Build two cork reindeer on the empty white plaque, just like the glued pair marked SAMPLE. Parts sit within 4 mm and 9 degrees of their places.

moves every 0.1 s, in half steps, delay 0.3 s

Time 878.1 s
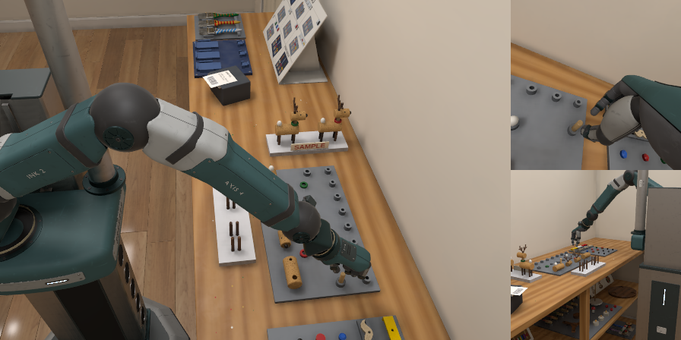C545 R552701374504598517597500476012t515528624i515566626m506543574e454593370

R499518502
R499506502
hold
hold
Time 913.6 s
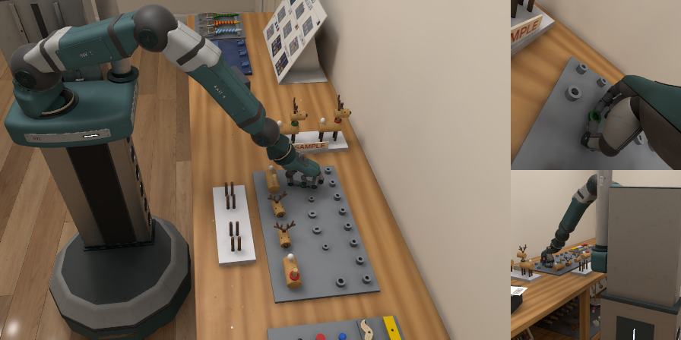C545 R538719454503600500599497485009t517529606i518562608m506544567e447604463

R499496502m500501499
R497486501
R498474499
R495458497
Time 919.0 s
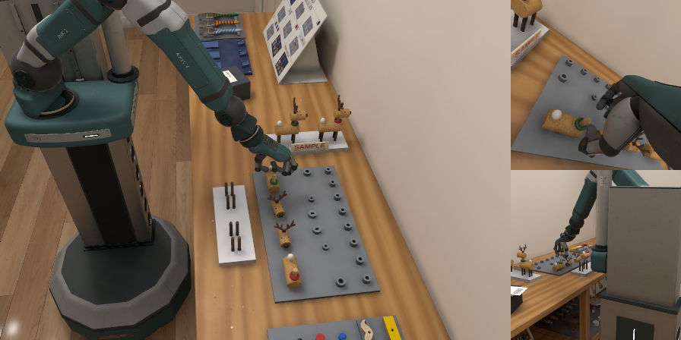C545 R516697449502600500598499479019t517523606i517571608m506543572e430578462

R500498500
hold
hold
Rt500498504i499503506
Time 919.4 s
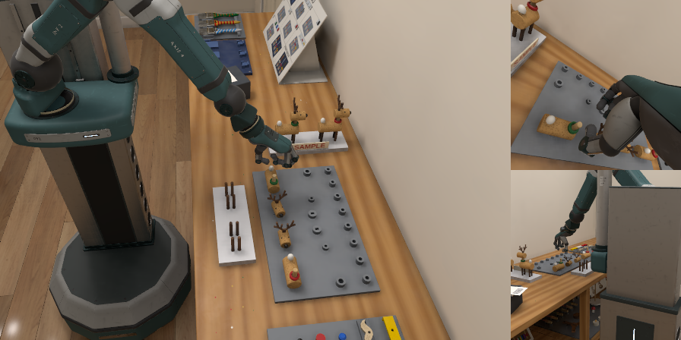C545 R516693449501600500598499479019t517523606i517571608m506543574e427576463

Rt501489513i498514514
Rt500477517i498527516
Rt499470512i500529509
Rt499475504
Rt498487499i501507499
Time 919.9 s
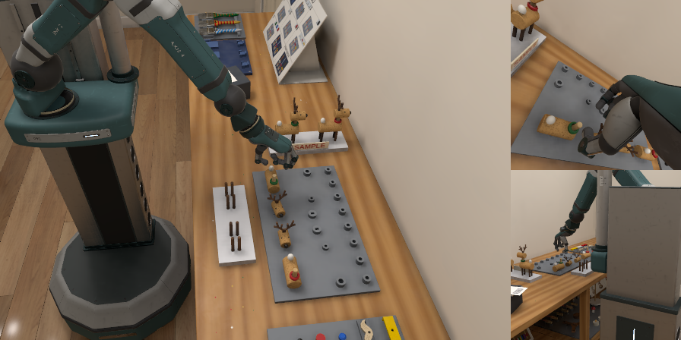C545 R516693449501600500598499479046t517507622i514593624m506543574e427576463

Rt499495499
Ri500501500
R499500502498498499500t500509501i500495501
R499502509493488500500t500516501i500488501
R498506515487478502500t500515501i500487501
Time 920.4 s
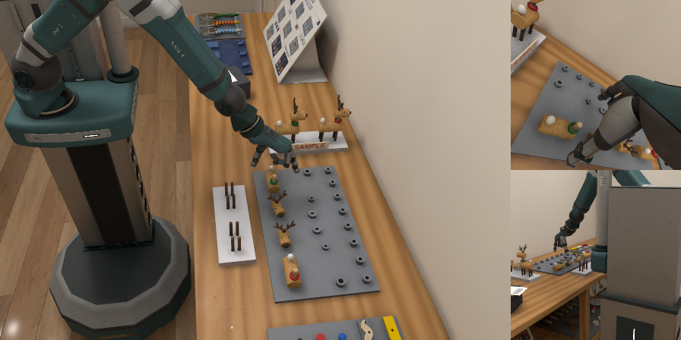C545 R516693449501600500598499479071t515488623i515605624m506543574e427576463

R498510520485474503500t500512500
R497514521483474502500t500512500i500490500
R497518521483472502500t500506500i500489500
R499522522483474502500t500505500i500489500
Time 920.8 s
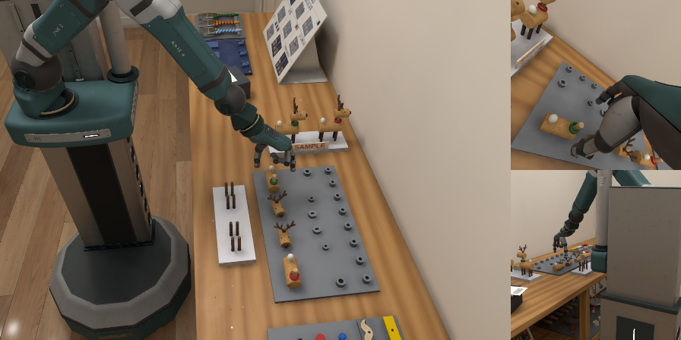C545 R516694451501600494599498490049t516503625i515591626m506543574e428576464

R499526518487480502500t500503500i500497500
R498528511493488500500i500498500
R499520506496494500500t500503500
Ri500495499
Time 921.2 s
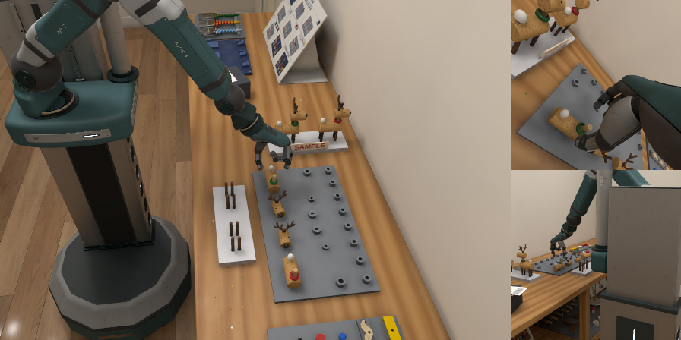C545 R515699455502598481599500511034t516513625i515579626m506543574e430578466

Ri500499500
hold
R500502500
R500514500
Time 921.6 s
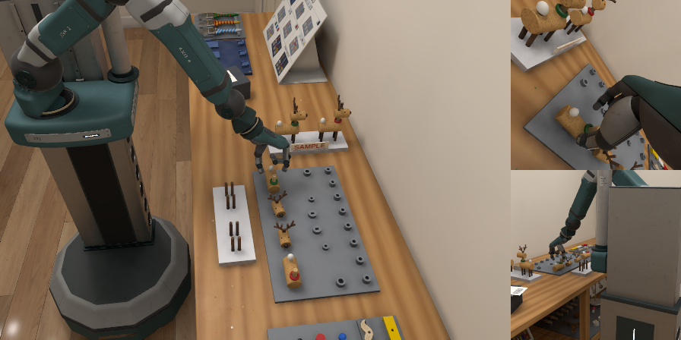C545 R515701455503598479599500513030t515515625i515577625m506543574e432580466

R500528500
R500536500
R500538500
R500532500
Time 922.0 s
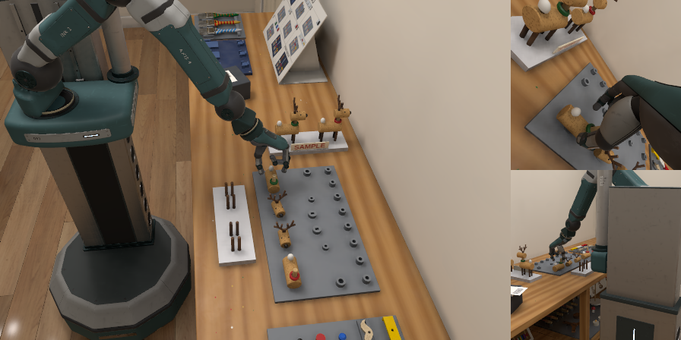C545 R515705455503598479599500513031t515515625i515578626m506543574e433582466

R500524500
R500514500
hold
hold
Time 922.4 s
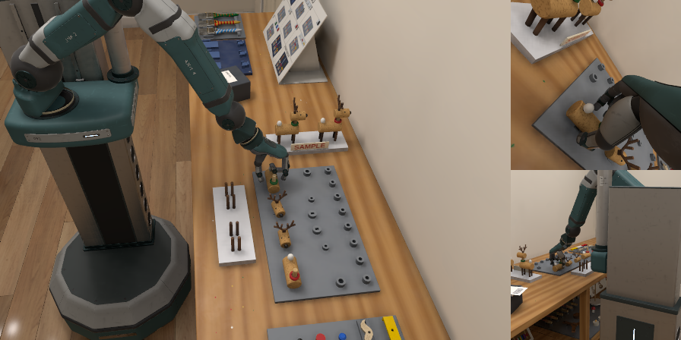C545 R515711455502598479599500513031t515515625i515578626m506543574e437586465

hold
Rt500505500i500494500
hold
Ri500494500
Rt500504500i500494500
Rt500504500i500494500
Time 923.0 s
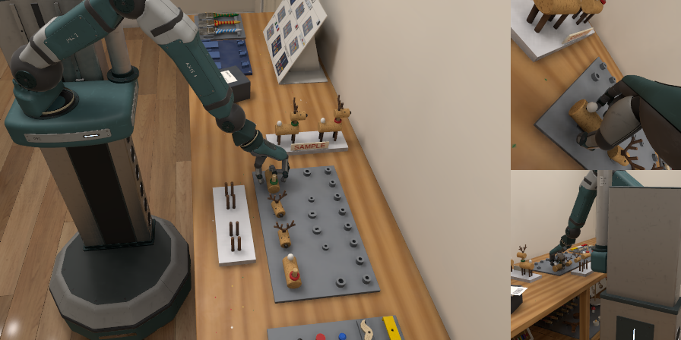C545 R515712455503598479599500513025t516519625i515574626m506543574e437586465

Rt500504500i500493500
Rt500505500i500496500
Rt500504499i500495498
Rt500508498i501491497m500500498
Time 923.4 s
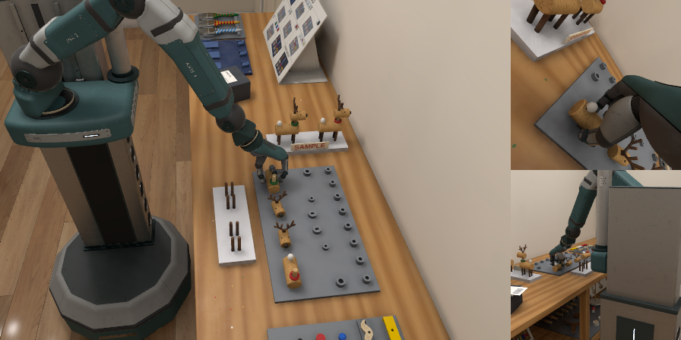C545 R515712455503598479599500513019t516522625i515569626m506543574e437586465

Rt501513497i502486496m500500497
R497490501t501514497m500500497
R497476501m500500497
R495458501m500500497
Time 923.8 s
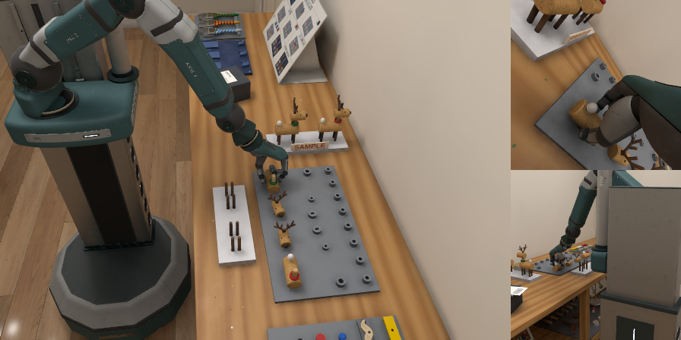C545 R515712455503598479599500513018t516523624i515566625m506544572e437586465

R489444503m500500497
R472436505
R451434509500498500500m500500497
R434440510
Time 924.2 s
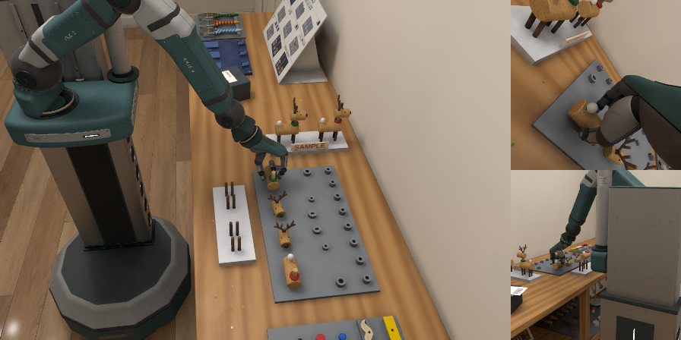C545 R515706456503598479599500513017t516523624i516566625m507544569e433581466

R423452513
R418466515500500500500m500500497
R418476515500498500500
R423484513
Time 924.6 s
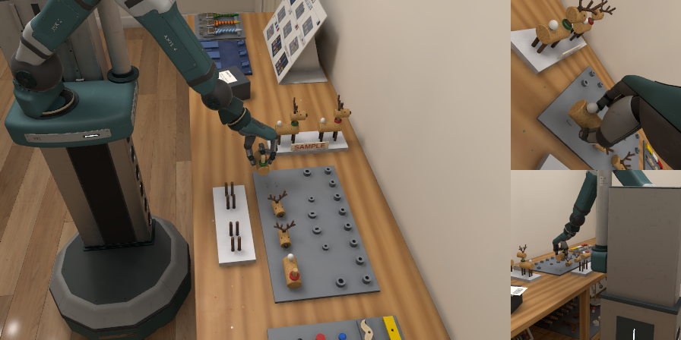C545 R504693458504598479599499514017t516523624i516566625m507544566e420569468

R434492510m500501499
R455496506
R479500504
hold
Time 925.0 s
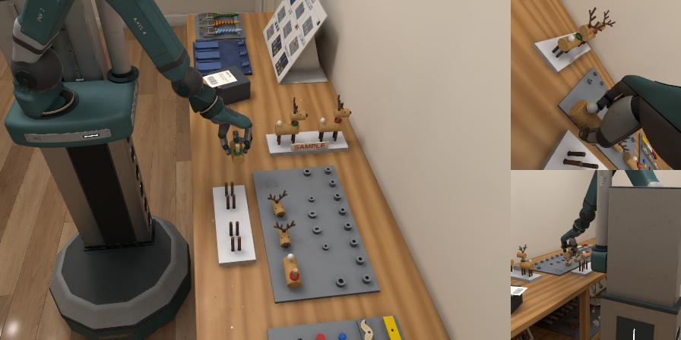C545 R486688461504598479599499515017t516523624i516566625m507544563e409561470

hold
hold
hold
B501500500
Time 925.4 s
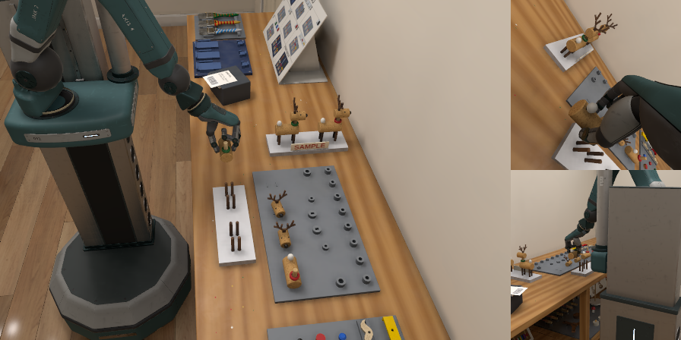C545 R483688461504598479599499515018t516523624i516566625m507545563e407561470

B510500500
B525500500
B538500501
R500500493 B541500501
B534500501
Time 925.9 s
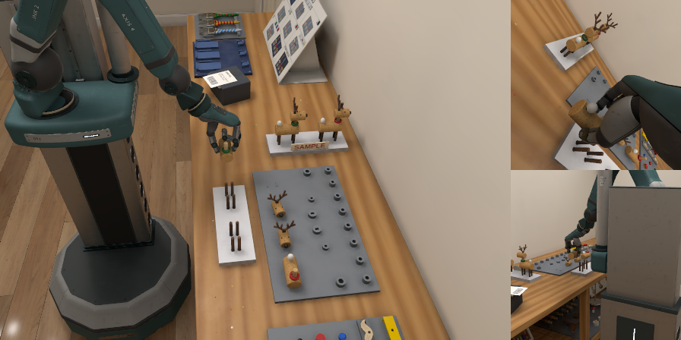C545 R483688457504598479599499515018t516523624i516566625m507545563e408561465

B520500500
hold
hold
R502512489497500501500 B500500500
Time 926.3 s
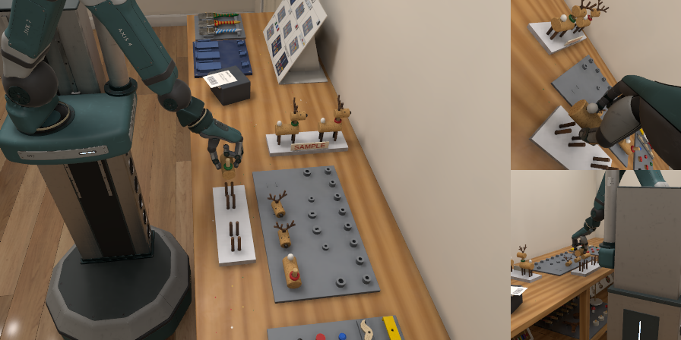C545 R485688443504598479599499515018t516523624i516566625m507545563e409561452

R506526473497502501500
R508534474
R504534486
R500520496497500501500
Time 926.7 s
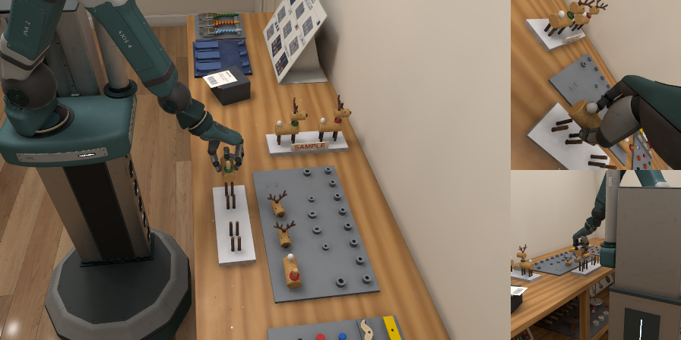C545 R486690440503598478599500515018t516523624i516566625m507545563e412562450

hold
R499500497500500500500
hold
R500502500
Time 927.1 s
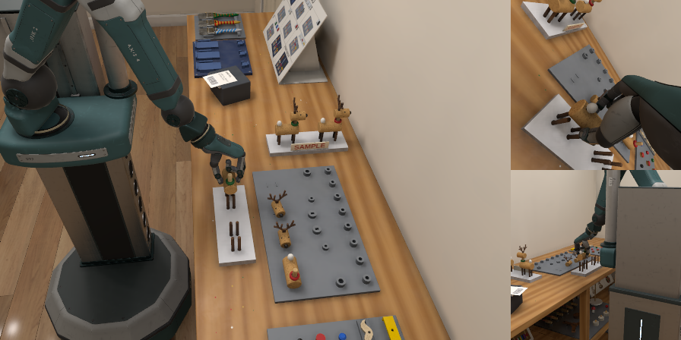C545 R486695438503597477599501514018t516523624i516566625m507545563e416565449

R500504500
R499508497
R499510497
R499512497
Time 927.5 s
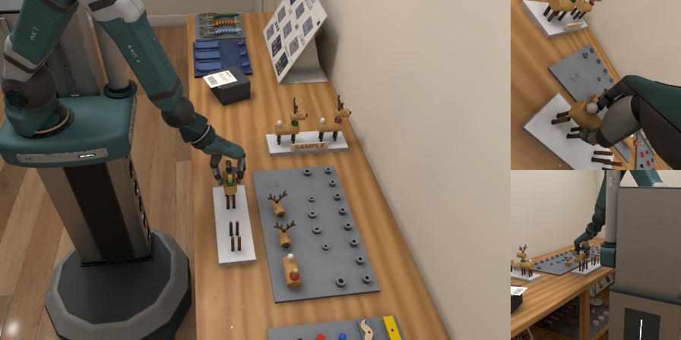C545 R486696438503597477599501514018t516523624i516566625m507545563e417565449

R500512500
R500512500
R500512500
R498512499
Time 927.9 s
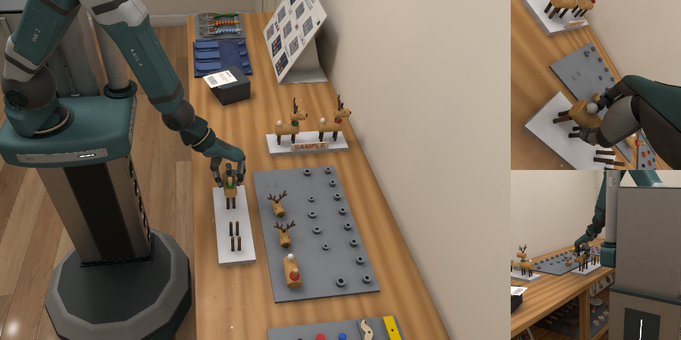C545 R486698438503597477599501514018t516523624i516566625m507545563e419566448

R498512499
R500510500
R500506500
hold
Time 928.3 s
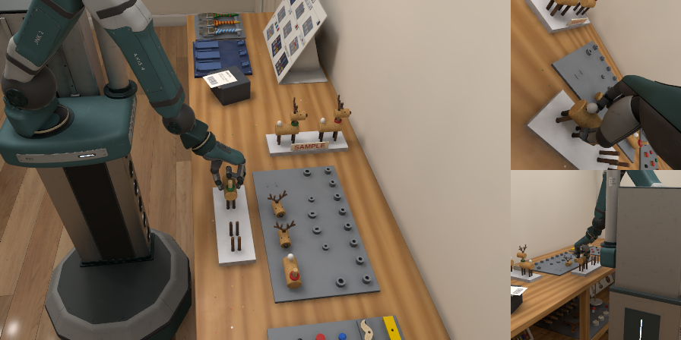C545 R486701438503597477599501514018t516523624i516566625m507545563e421568448

hold
hold
R500500500t501507499i501494499
R500498500t501500500i500499500
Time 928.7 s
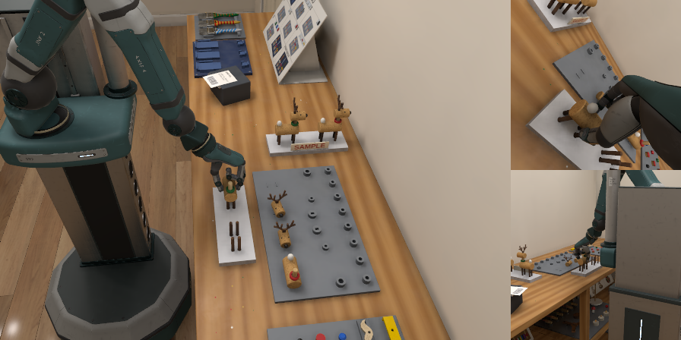C545 R486701438503597477599501514018t515523624i516566625m507545563e422568448

R500496500t500498500i500502500
R500492500t500496500i500504500
R500482500t499491500i500511500m500499503
R500468500m500499506
R503450495500502500500t500497500
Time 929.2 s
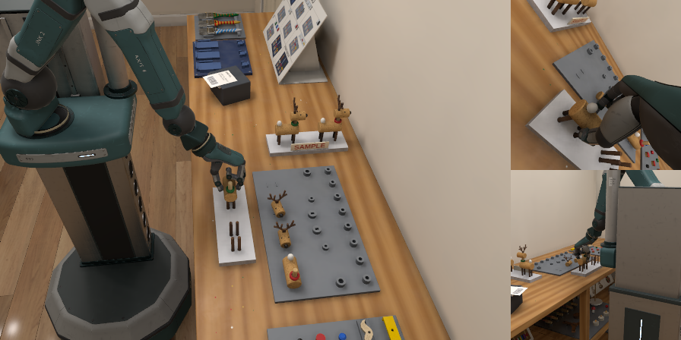C545 R486700438503597477599501514021t516521624i516569626m507545563e421568448

R509438484i500502500m500500506
R525440461497504501500m500500506
R542452436496506500500
R553464420494506499500
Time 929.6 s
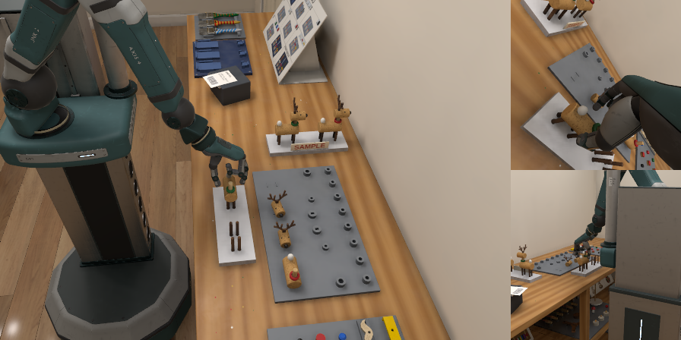C545 R487691437503597477599500513032t515515624i515579626m507544569e413563449

R555478416492506498500
R556486415492504498500
R556494412491504499500
R557500410491504499500
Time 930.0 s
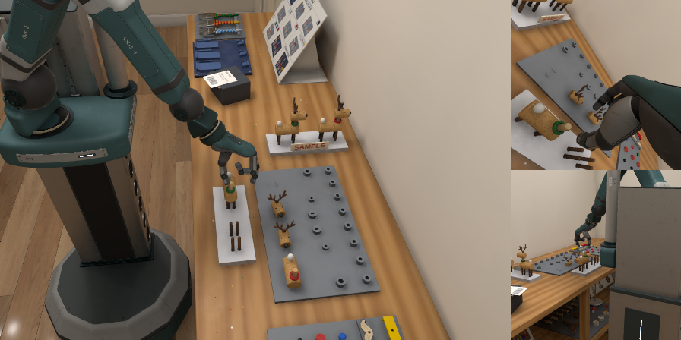C545 R497683422502596473600500509031t515515624i515579626m507543574e413563445

R556506412490502497500
R554516415490502497500
R553524417492502498500
R551536421491502499500
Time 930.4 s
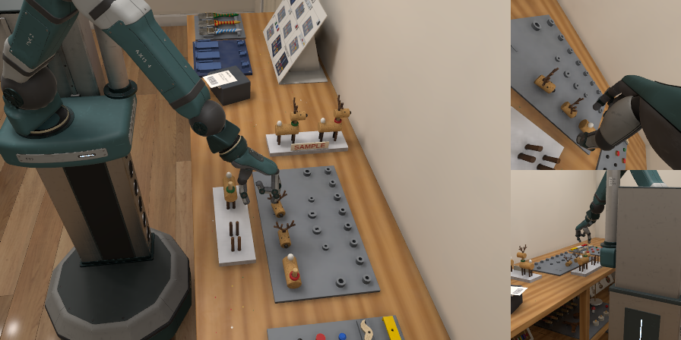C545 R510682403502594467600501506031t515515624i515579626m507544574e421570437

R545548431491500499500
R534556446
R523558465495500497500
R514552480
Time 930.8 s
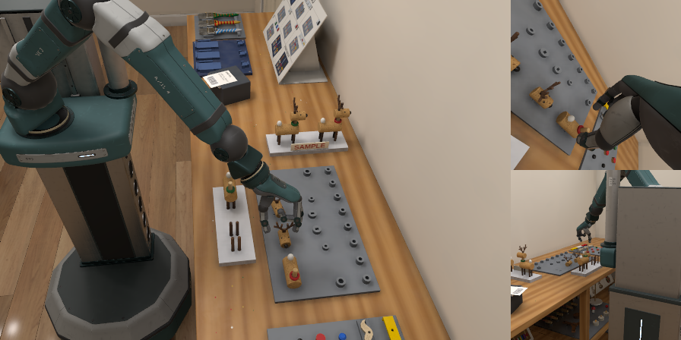C545 R520690387501592462600501505031t515515624i515579626m507544574e430581429

R505542491
R501524498
R500510500
hold
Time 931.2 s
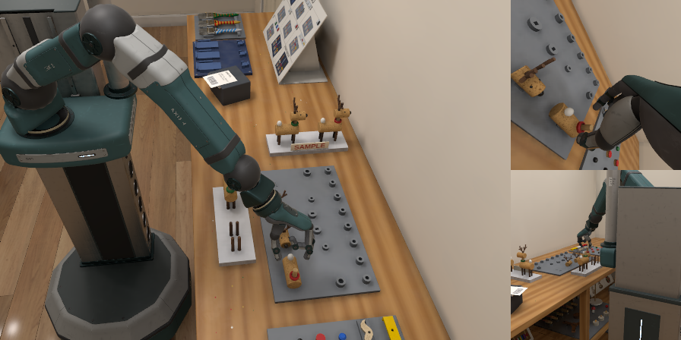C545 R524699382502592460600500505031t515515624i515579626m507544574e436591425

hold
hold
hold
R499498502
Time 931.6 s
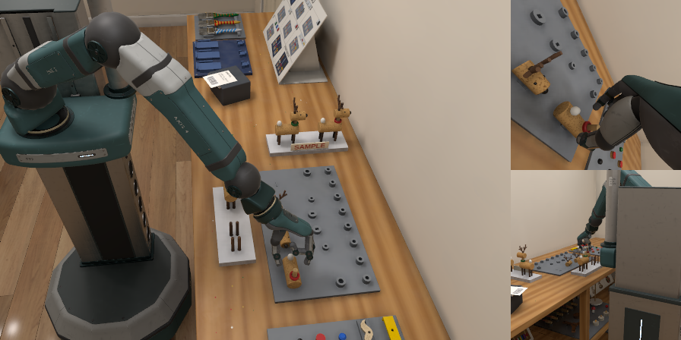C545 R524702382502592460600500505031t515515624i515579626m507544574e436591425

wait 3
R501514498
R503528499499498502500
R503538499
R500538500
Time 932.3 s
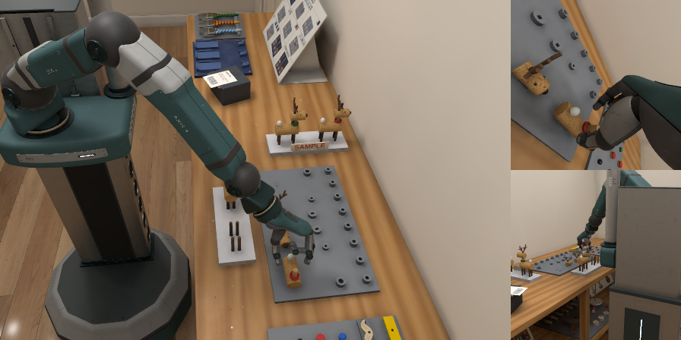C545 R524702382502592460600500505031t515515624i515579626m507544574e437592425

R497532501
R497524501
R500512500
hold
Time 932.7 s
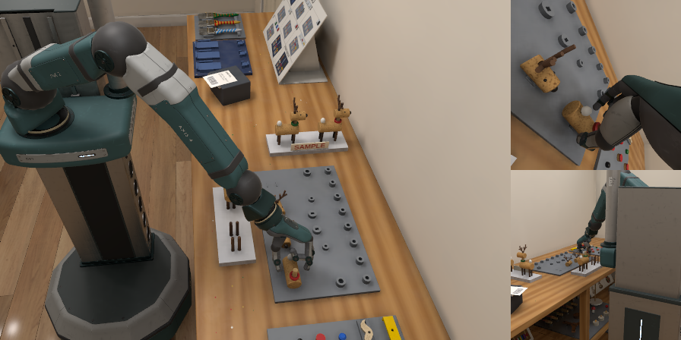C545 R524709382502591459600501506031t515515624i515579626m507544574e439597424

R500500500
hold
Rt500505500i500494500
hold
R500502500t500505500i500494500
Rt500504500i500494500
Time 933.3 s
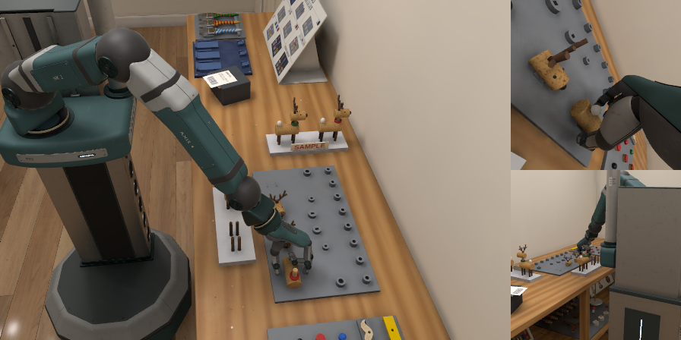C545 R524712382502591459600501506031t515515624i515578626m507544574e440598424

Rt500504500i500494500
Rt500504500i500493500
Rt500505500i500493500
Rt500503499i500495498
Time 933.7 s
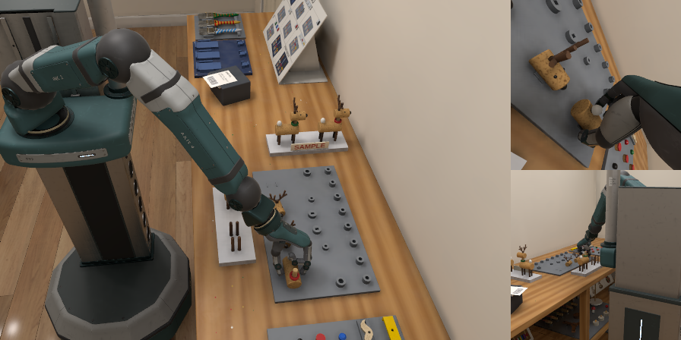C545 R524712382502591459600501506020t516522625i516569626m507544574e440598423

Rt500509498i501491497m500500498
Rt501514497i502487496m500500497
R499496502m500500497
R499482502t501515497i502487497m500500497
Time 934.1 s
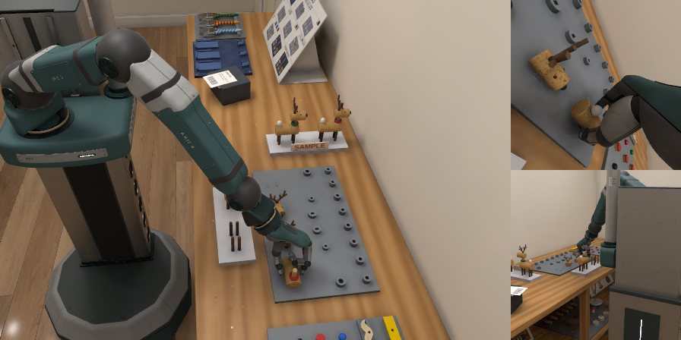C545 R524712382502591459600501506019t516522625i515567626m507544574e440598424

R497464501m500500497
R490448506t500514497m500500497
R478438515
R459438527500498500500i501486496m500500497
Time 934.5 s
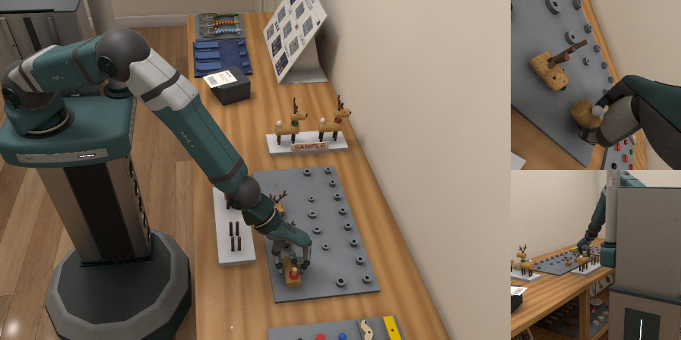C545 R524710382502591459600501506017t516523625i516567626m507544570e439596424

R440446539
R429460547500498500500t501513497m500500497
R422474552500498500500
R422488552499496502500m500501498
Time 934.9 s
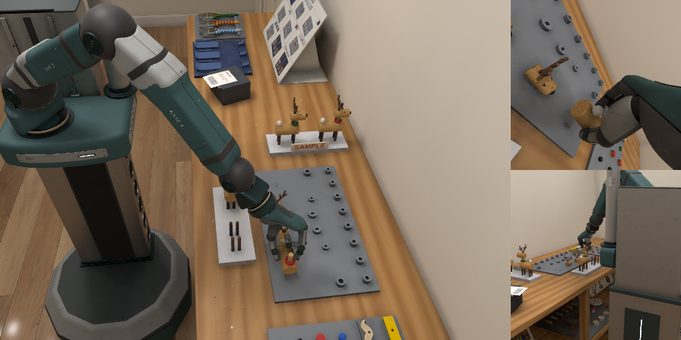C545 R516696387503591459600500507017t515523624i515567626m507544566e431583428

R424496551501496503500
R434504543
R445510535502498501500
R459514527
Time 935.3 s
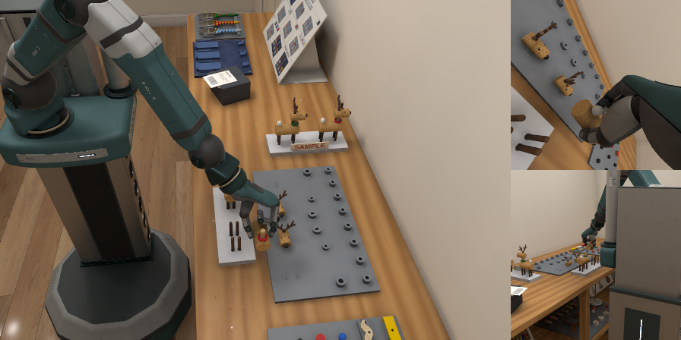C545 R500692398504591459600500510017t515523624i515567625m507545564e422572434

R471514518
R485510510
hold
hold
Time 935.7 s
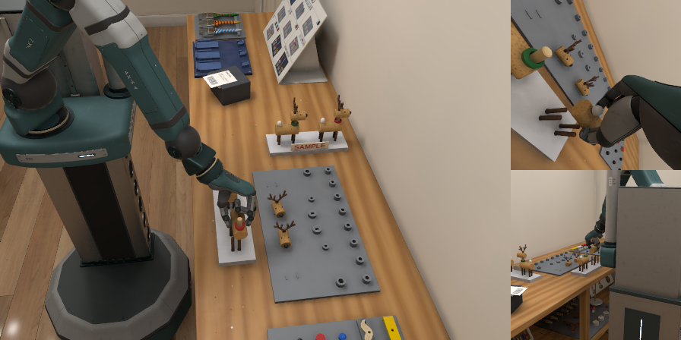C545 R492694404504591459599500510018t515523624i515567625m507545563e419569436

hold
R500504500500498500500
R500508500497498501500
R500510500497498501500
